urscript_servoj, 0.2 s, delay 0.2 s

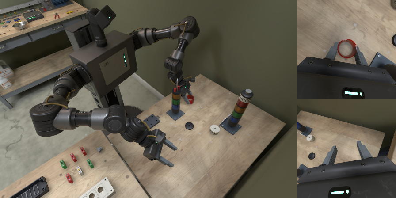R joints 116 39 -115 92 -41 -5 -57, 722 -244 188, 68 28 -68, 38 -93 0, 62. L joints 112 21 -126 121 -65 -28 16, 554 211 20, 54 10 -84, 17 -99 0, 49. Torso joints 554. Base. Camera 880 -498 862, -48 48 -73, 76 64 -8
servoj([2.0306, 0.6834, -2.0032, 1.6077, -0.7194, -0.0862, -0.9888]) # right
rq_move(111) # right
servoj([1.9538, 0.3731, -2.2023, 2.1183, -1.1376, -0.4873, 0.2835]) # left
rq_move(141) # left
set_torso([0.554])
set_base([0.000, 0.000, 0.0000])

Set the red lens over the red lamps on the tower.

servoj([2.0312, 0.6847, -2.0031, 1.6098, -0.7194, -0.0872, -0.9885]) # right
servoj([2.0314, 0.3822, -2.1681, 2.1435, -1.1676, -0.4059, 0.2948]) # left
rq_move(149) # left
set_base([0.000, 0.000, -0.0002])
